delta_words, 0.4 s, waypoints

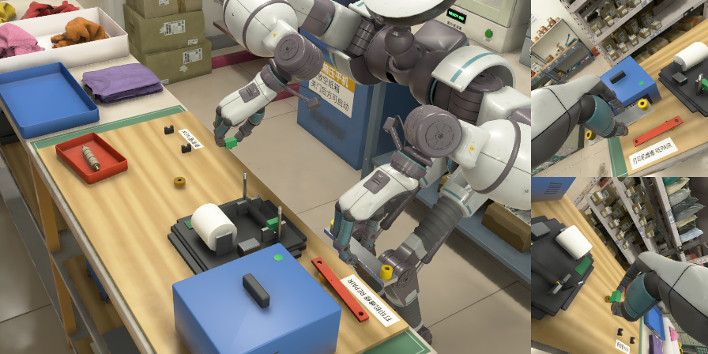R -56 779 1266, -25 91 34, -86 -5 -51, 12, tips 21 34 153, 23 79 155, 9 55 79. L 195 781 906, 0 100 0, 85 0 53, 25, tips 21 -35 156, 31 -81 157, 4 -81 157. Base. Camera 1815, 2 57 82, 100 -3 0

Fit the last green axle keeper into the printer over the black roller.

R right 41 down 8 near 71 tipleft 1 close 12t501511497i502488497m500500501 L right 0 cw 1 close 15t500462488i499517495m502518493 B500500500
